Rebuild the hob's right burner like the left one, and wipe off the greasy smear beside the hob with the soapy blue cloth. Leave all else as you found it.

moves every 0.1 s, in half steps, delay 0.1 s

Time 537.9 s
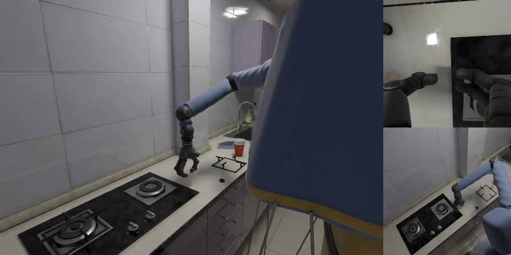C514 R499638526501600503430502428037t500470659i515529660m485529660e571508585

R600504528497506499500e618500515
R600506528500504500500e622506510
R602510529500504500500
R600512528500506500500
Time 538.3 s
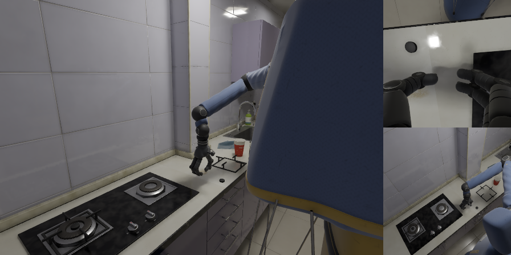C514 R521639532500600502428501431037t500470659i515529660m485529660e595508588

R596514530500506500500
R590516526498504501500
R581516521498504501500
R563512516
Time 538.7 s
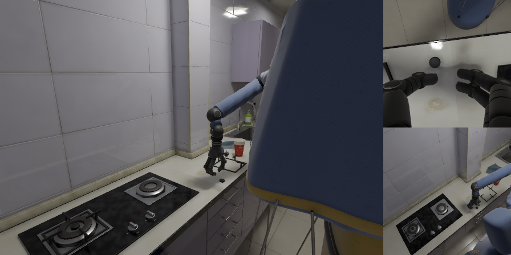C514 R541643538500600501425500434037t500470659i515529660m485529660e620507587

R543506511500502500500
R520500504
hold
hold
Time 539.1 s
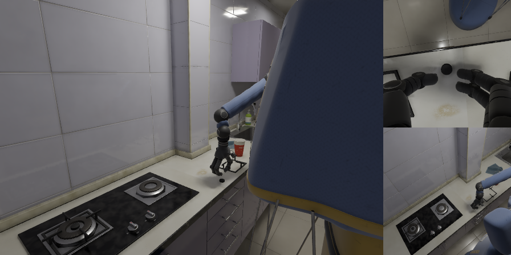C514 R549645541500600500424500435037t500470659i515529660m485529660e632506586

R501498497
R501500497
R501516497
R501536497
